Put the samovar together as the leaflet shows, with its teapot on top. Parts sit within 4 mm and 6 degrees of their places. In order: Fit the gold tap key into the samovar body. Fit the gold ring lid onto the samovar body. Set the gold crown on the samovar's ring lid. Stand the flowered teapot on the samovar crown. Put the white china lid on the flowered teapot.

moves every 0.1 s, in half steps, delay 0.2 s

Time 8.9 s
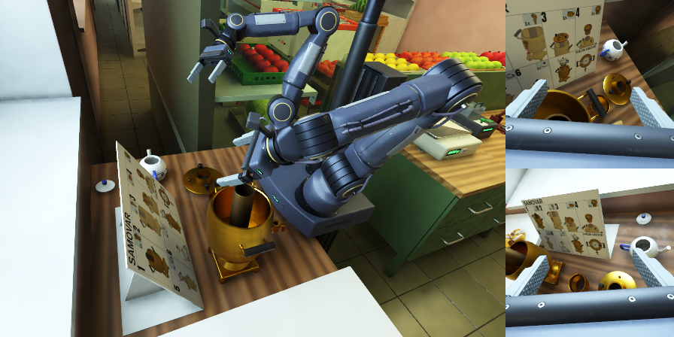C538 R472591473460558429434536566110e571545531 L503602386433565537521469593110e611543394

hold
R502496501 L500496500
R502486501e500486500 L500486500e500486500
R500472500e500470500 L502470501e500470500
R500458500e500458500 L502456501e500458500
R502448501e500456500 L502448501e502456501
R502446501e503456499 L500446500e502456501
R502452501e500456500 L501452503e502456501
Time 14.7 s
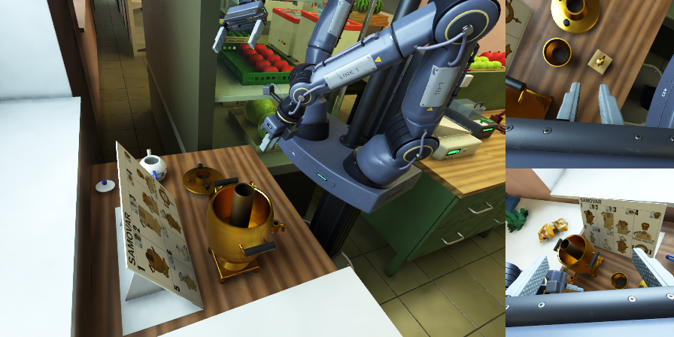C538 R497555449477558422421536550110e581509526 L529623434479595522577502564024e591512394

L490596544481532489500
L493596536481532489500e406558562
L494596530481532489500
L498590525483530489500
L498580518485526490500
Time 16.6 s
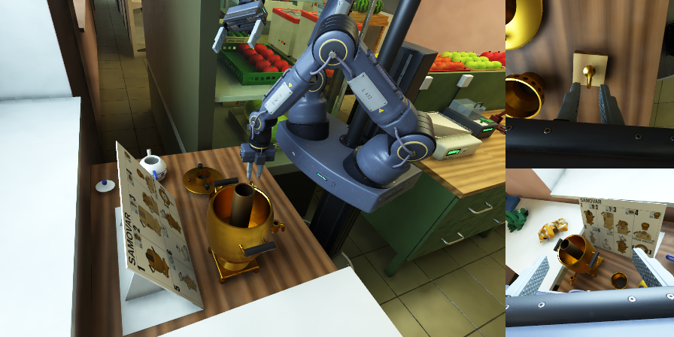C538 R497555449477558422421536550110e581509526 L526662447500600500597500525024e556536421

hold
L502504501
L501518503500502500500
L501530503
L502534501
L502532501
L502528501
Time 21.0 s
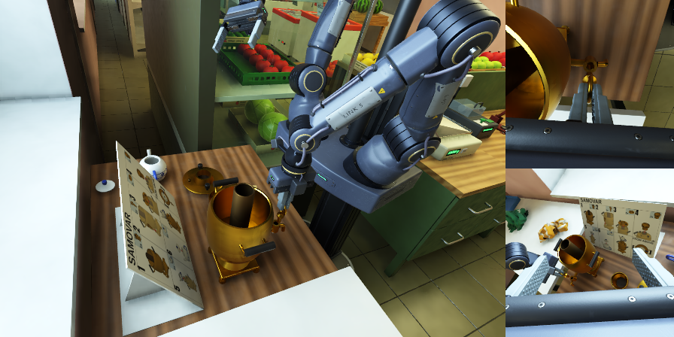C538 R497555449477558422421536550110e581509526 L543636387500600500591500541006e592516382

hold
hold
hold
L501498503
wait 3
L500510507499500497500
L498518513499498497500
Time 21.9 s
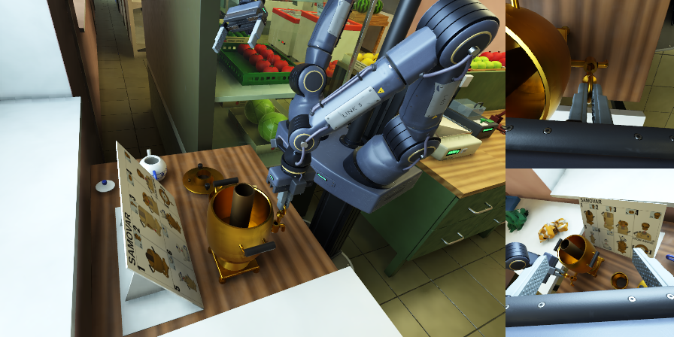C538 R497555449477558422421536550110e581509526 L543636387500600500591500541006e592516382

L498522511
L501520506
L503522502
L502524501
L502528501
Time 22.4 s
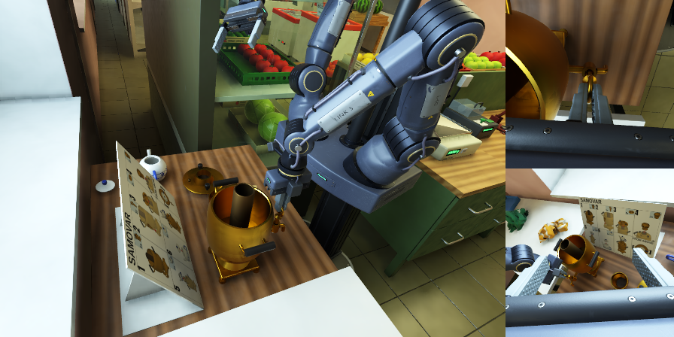C538 R497555449477558422421536550110e581509526 L542641389501600500591499541006e586519382

L502526501
L502518501498500499500
hold
hold
hold
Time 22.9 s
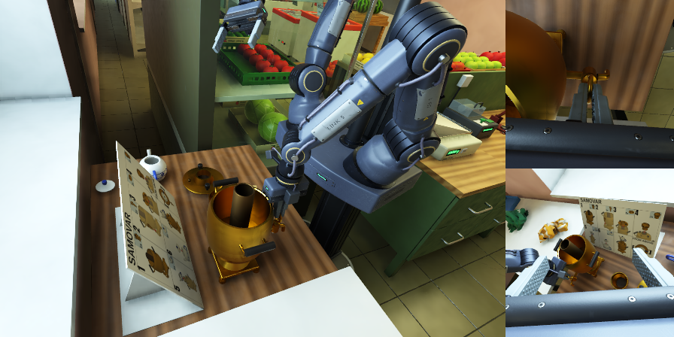C538 R497555449477558422421536550110e581509526 L542646389501600499591499541006e582521383

L503502499500500500518
hold
hold
hold
L503500499
hold
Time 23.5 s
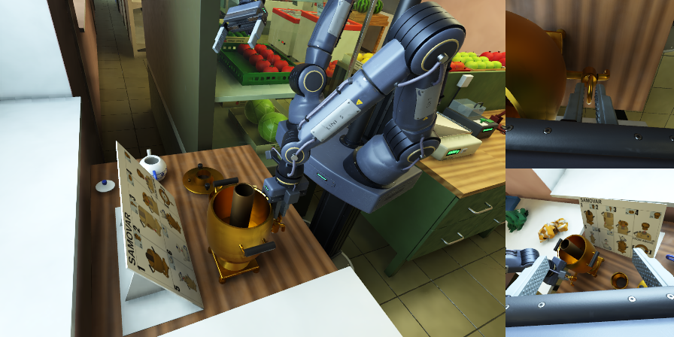C538 R497555449477558422421536550110e581509526 L542647389501600499591499541024e581521383

L502492501
L502482501
L502470501
L502462501
L502460501
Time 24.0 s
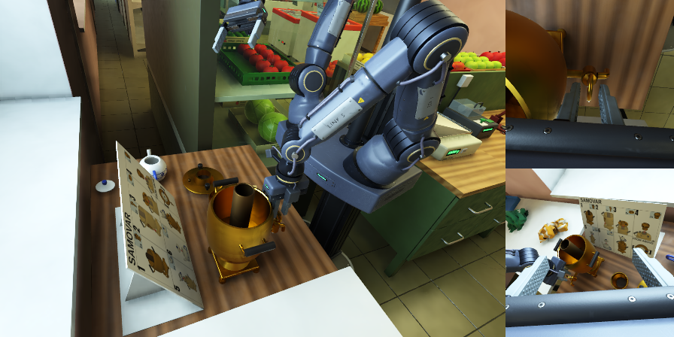C538 R497555449477558422421536550110e581509526 L542644389501600499591499541024e584520383

L502466501
L502478501
L502490501
hold
hold
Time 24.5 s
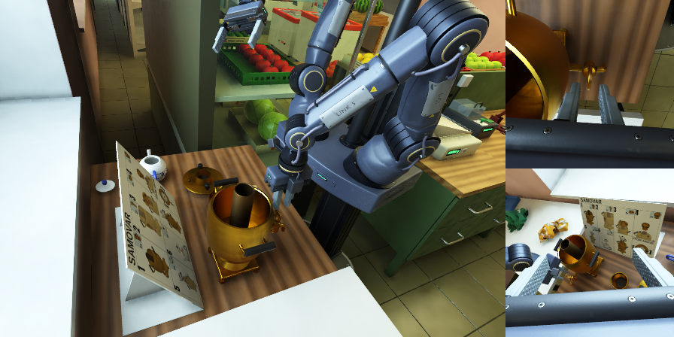C538 R497555449477558422421536550110e581509526 L542637389501600499591499541024e589517384

R501510498502494504460 L507494497
R498522496503486507460 L511490495
R496534495505476511460 L514486493
R493542496508472513460 L518486491
R493548496509468516460 L523486487
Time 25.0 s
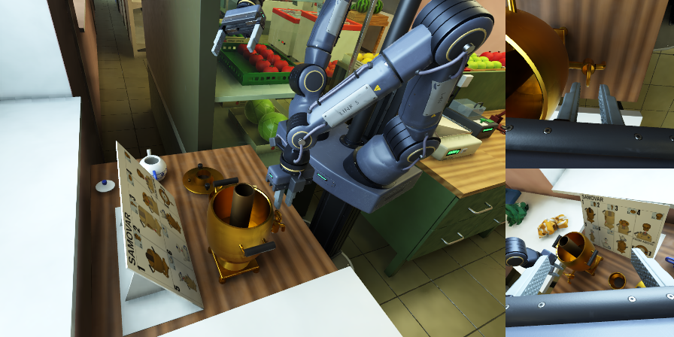C538 R496559448482559421415531543092e576508527 L543635388501600499591499541024e592515384

R494552494509466516460 L526486483
R496554495509466516460 L531486482
R495554497509466516461 L535486480e539492488
R497554498509466516500 L540488476
R497554498509466516500 L541488474
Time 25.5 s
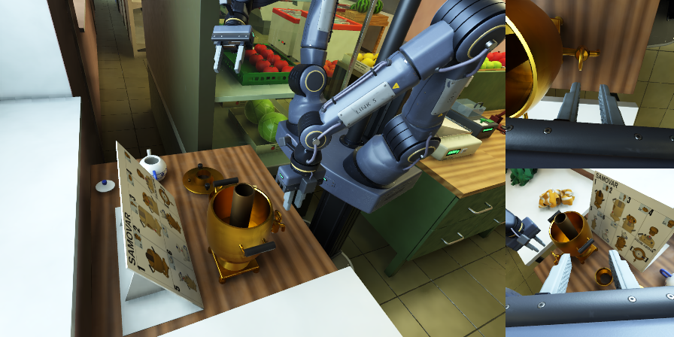C538 R494573446497564423403516517035e560506525 L550632384501600499591499541024e600513382

R499556497508466517500 L541490474
R498554499508466517500 L539490478
R497556498509466516500 L540492476
R496554499509466516500 L540494476
R497556501511466517500 L541494474
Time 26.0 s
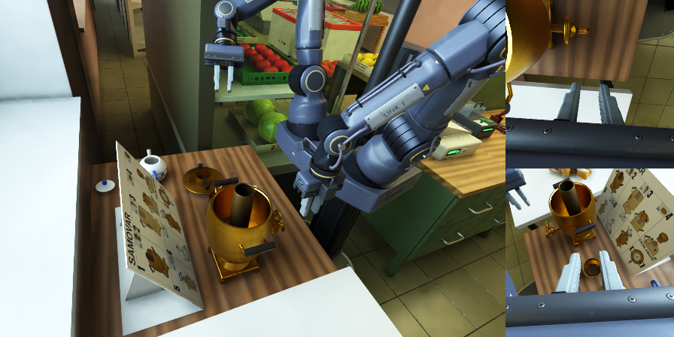C538 R492588446510570429401502487025e545507521 L560629378501600499591499541024e610511381

R497554501511466517500 L541494474
R498554499509466516500 L541496474
R497556501509466516500 L541498474
R497556501509466516500 L543498476
R497556501508466517500 L540496476
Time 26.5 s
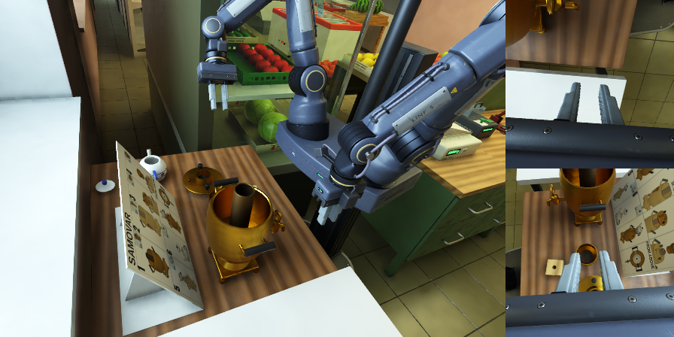C538 R491602445520578440410491457025e531510516 L570628371501600499591499541024e619510382

R499556502508466517500 L540498476
R498556503511466517500 L540500476
R496556502511466517500 L540500476
R496554502509466516500 L537500477
R496554502509466516500 L535500480
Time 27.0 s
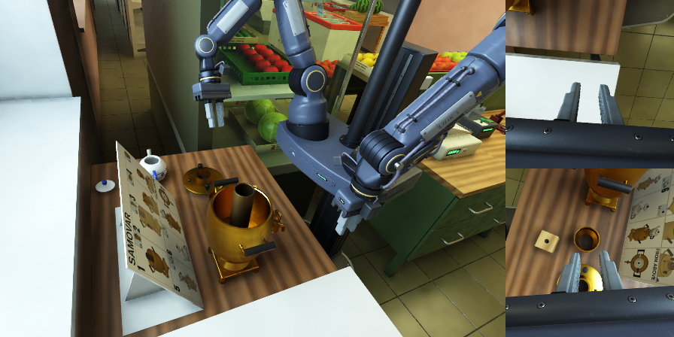C538 R490618446525585454430483431025e519515510 L580628364501600499591499541024e626509383

R498556503509466516500 L531500482
R497556505509466518500 L527500484
R497554505508466517500 L524502485
R496556502509466516500 L522502488
R496556502509466516500 L518502491
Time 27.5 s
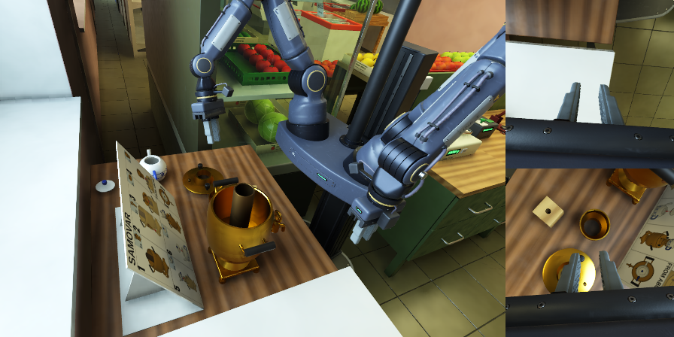C538 R489632446524592469457481412025e510520503 L588629359501600499591499541024e629509384

R496554502511466517500 L512500493
R497556505511466517500 L509500497
R495556504508466517500
R495554504508466517500 L503498499
R497554505509466516500
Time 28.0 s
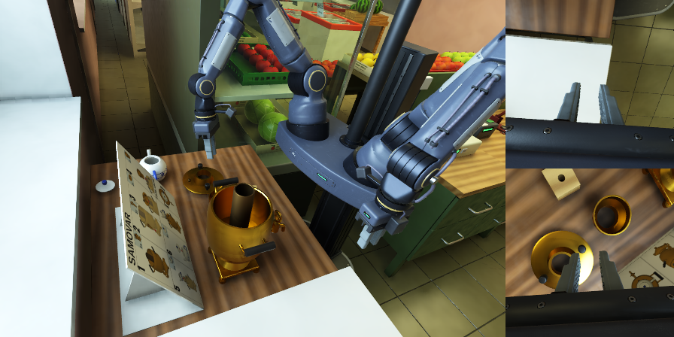C538 R487647447518597483489485402025e503526493 L591629357501600499591499541024e630509385

R498554503509466516500
R496554502509466516500 L502500501
R496552502509466516500
R496546502507470514500 L502500501502500501500
R498540503507474514500e497522455
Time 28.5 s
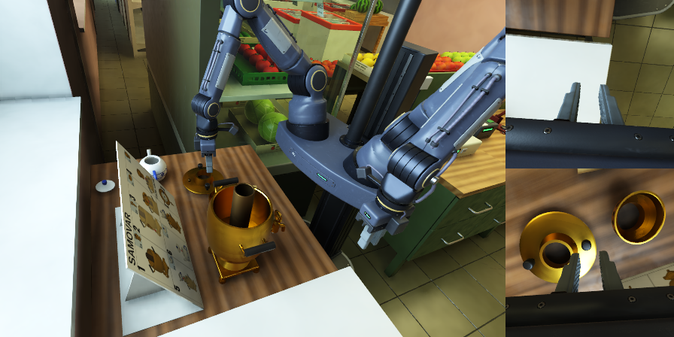C538 R486662447508600496522494403025e499533480 L591629357501600499591499541024e630509384

R498532503505480511500e498518463
R499522502503486507500e500514471
R499510502e501506484
R501502503501498503500e502502494
hold
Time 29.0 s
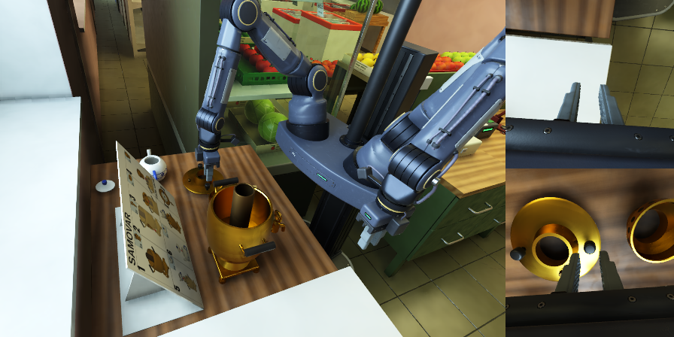C538 R485669447501600500537500407025e499537472 L591629357501600500591499541024e630509384

hold
R501514498
R501530498
R501542498
R500542500500502500500
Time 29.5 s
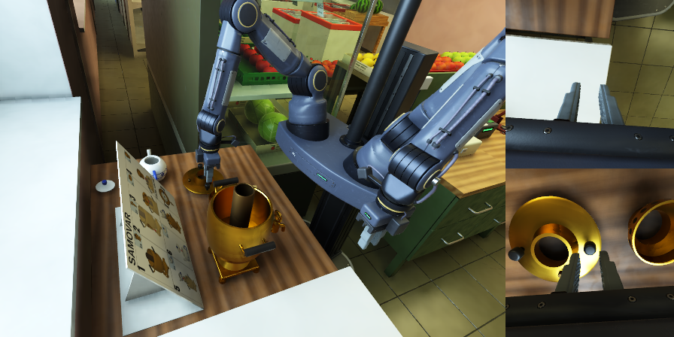C538 R485672447500600500537500407025e498540470 L591629357501600500591499541024e630509384

R502538501
R501532503
R500518500
R500506500
hold
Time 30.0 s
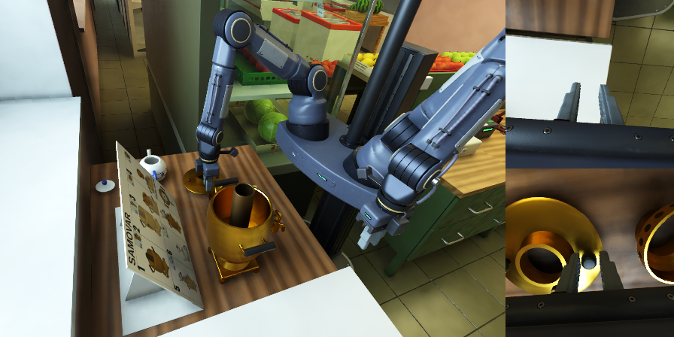C538 R485681447500600500537500407025e496547465 L591629357501600500591499541024e630509384

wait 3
R502498504
hold
hold
R502498501
hold
R502498501500500500476
hold
hold
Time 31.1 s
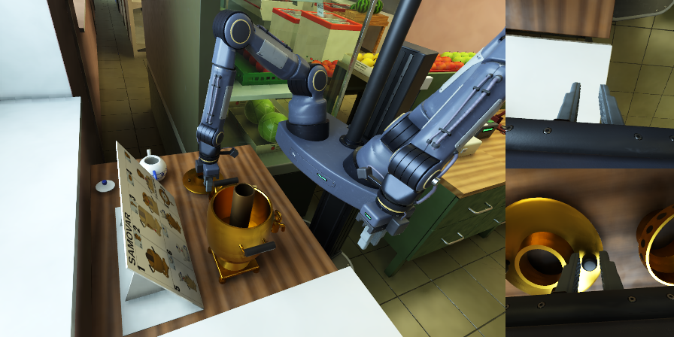C538 R485681447500600500537500407025e496547465 L591629357501600500591499541024e630509384

hold
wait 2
R500496500
R502476501
R502452501500496500500
R502428501500484500500
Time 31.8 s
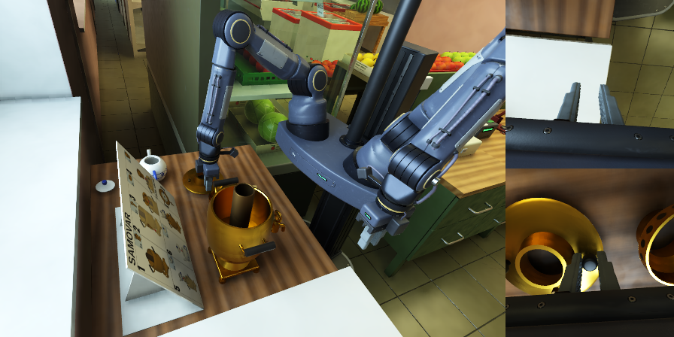C538 R485681447500600500537500407019e496546466 L591629357501600500591499541024e630509384

R500418500500474500500
R500422500502466501500
R502434501502462501500
R503444499500460500500
R503446499500460500500
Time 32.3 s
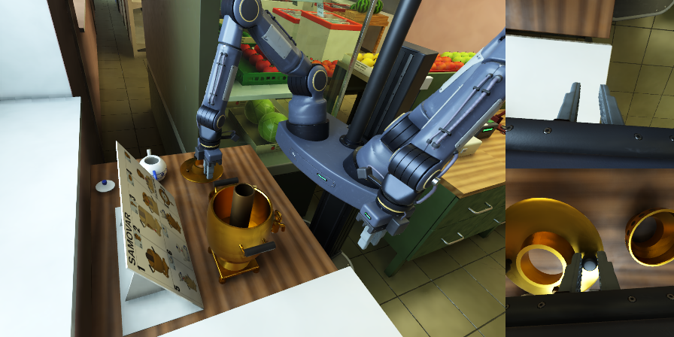C538 R485663447500600500554500416019e501532477 L591629357501600500591499541024e630509384

R502448501502460501500
R501446498502460501500
R501446498500460500500
R501448498500462500500
R502446497500460500500
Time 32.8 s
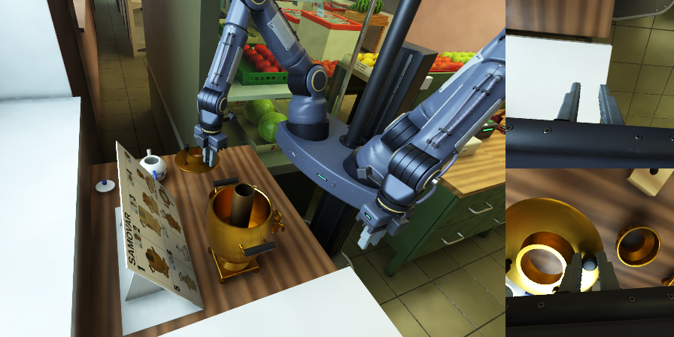C538 R486649446500600500581500441019e505525487 L591629357501600500591499541024e630509384

R503444495502460501500
R503448495501460503500
R503448495499460502500
R505446496500460500500
R503446495500462500500
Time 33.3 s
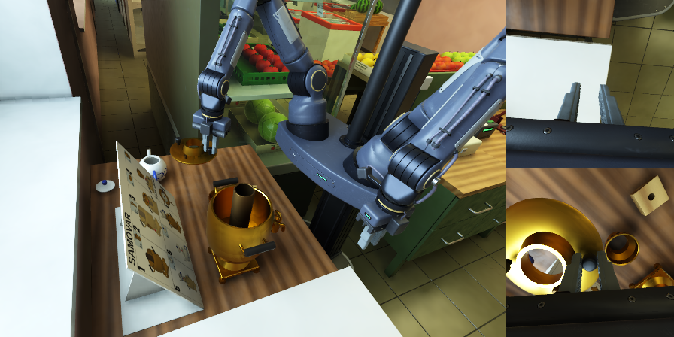C538 R486636445500600500597500474019e510520495 L591629357501600500591499541024e630509384

R506448492502460501500
R504448491501460503500
R505446489499460502500
R507446490500460500500
R509450487500462500500
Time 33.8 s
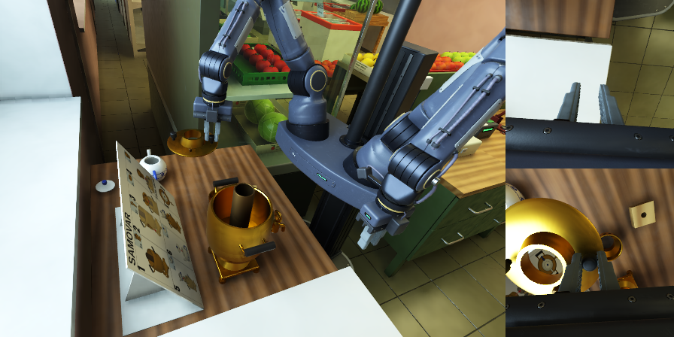C538 R487623443500600500600500510019e515517500 L591629357501600500591499541024e630509384

R508450484499460502500
R508450481499460502500
R509452479501460503500
R512456474502460501500
R514458471500460500500
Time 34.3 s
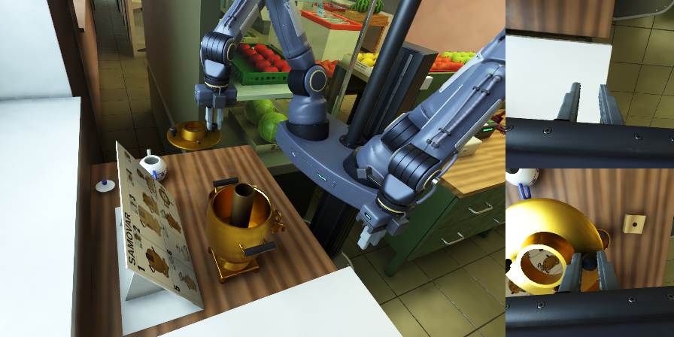C538 R489610439500600500590500544019e517515502 L591629357501600500591499541024e630509384

R515462467500462500500
R517466463499460502500
R518472459499460502500e485510483
R519480457499462502500
R520486456497460501500
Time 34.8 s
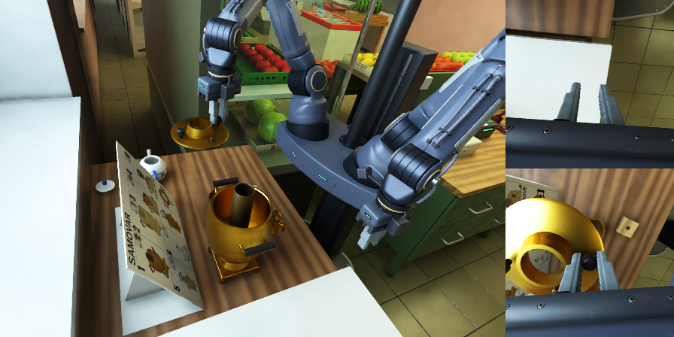C538 R492601430500600501568500574019e516516499 L591629357501600500591499541024e630509384

R521490454497460501500
R521494454500460500500
R521498454499462502500
R520502451497460501500
R521504454497460501500
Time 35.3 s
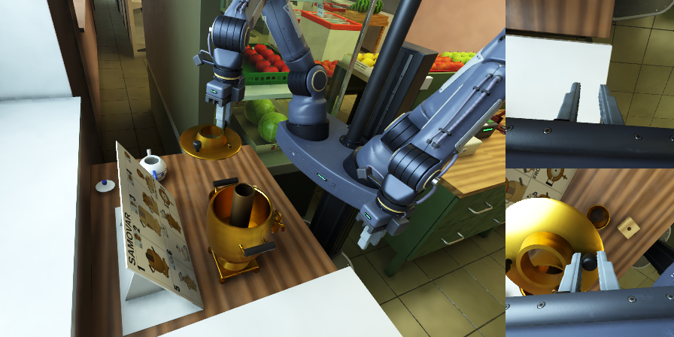C538 R497598418500600501537500593019e511520491 L591629357501600500591499541024e631509384

R520508456499460502500
R521508454499462502500
R521508454499460502500
R520508456498460499500
R520510456498460499500
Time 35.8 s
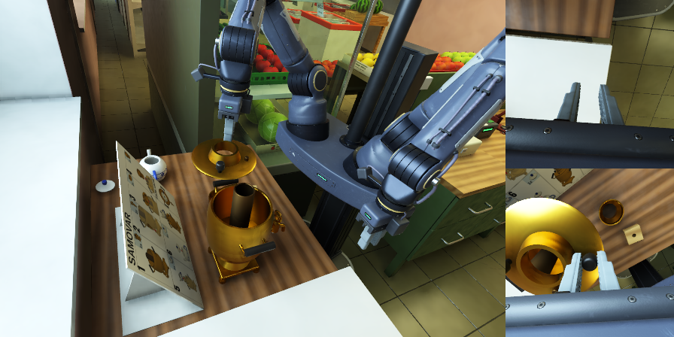C538 R502601405499600500503500600019e508525480 L591629357501600500591499541024e631509384

R519512457497462501500
R518510459497464501500
R516508465497468501500
R512506474500476500500
R508502484500484500500
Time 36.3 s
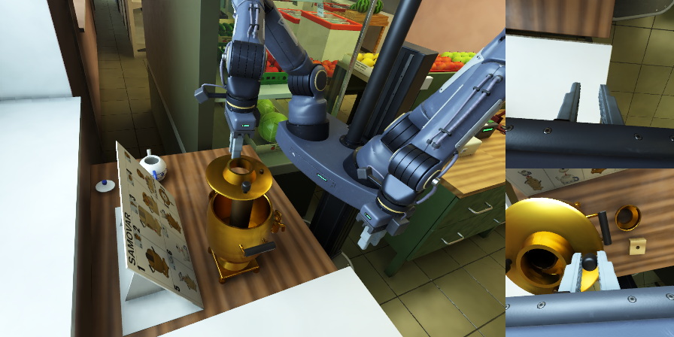C538 R507604394500600500468500595019e506530470 L591629357501600500591499541024e631509385

R504500493
hold
hold
R501496503498500499500
hold
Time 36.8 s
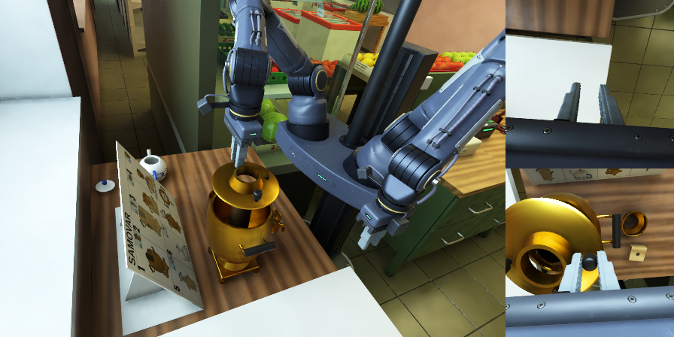C538 R508605390499600500459500591019e506532467 L591629357501600500591499541024e631509385

R501498503
R501506503495500497500
R499516502493500496500
R499518502
R502518501
R502520501497500501500
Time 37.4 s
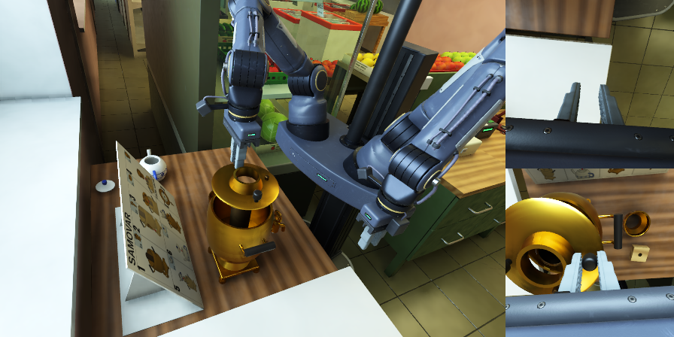C538 R508608390501600497459503591019e504533469 L591629357501600500591499541024e631509384

R501524503
R501528503
R502532501
R502534501
R501532503498500499500
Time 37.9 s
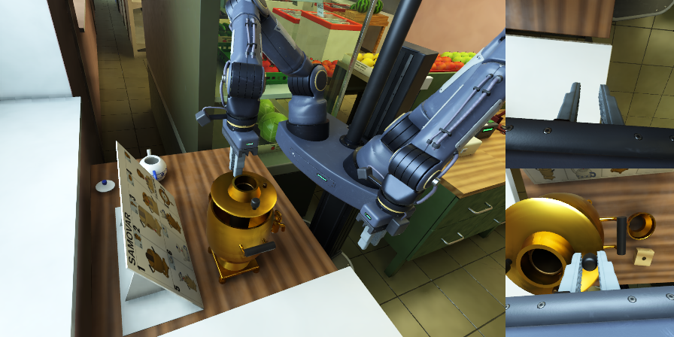C538 R508614390501600497459503591019e503535467 L591629357501600500591499541024e631509384

R501528503
R501524503
R502514501
R502502501
hold
